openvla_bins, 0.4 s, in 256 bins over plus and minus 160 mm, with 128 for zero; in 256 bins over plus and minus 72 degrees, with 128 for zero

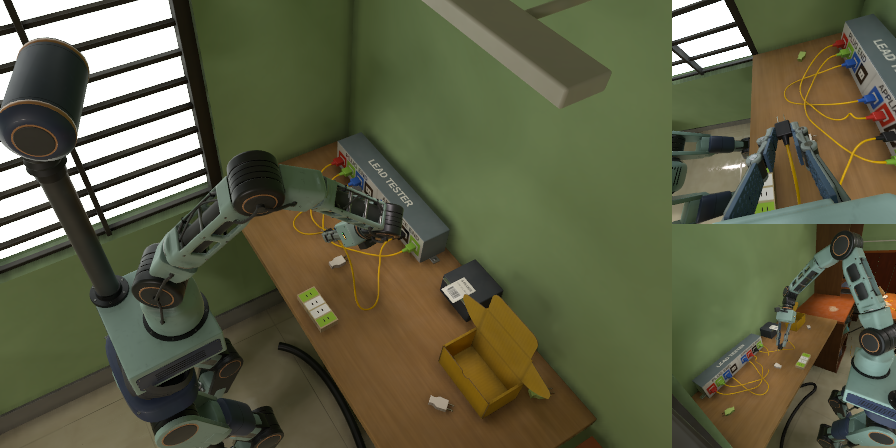R -5 24 1540, -41 11 91, 81 -42 41, 26. Base. Camera 1378, 1 -64 -76

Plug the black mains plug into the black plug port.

128 67 149 125 164 158 0 128 128 128
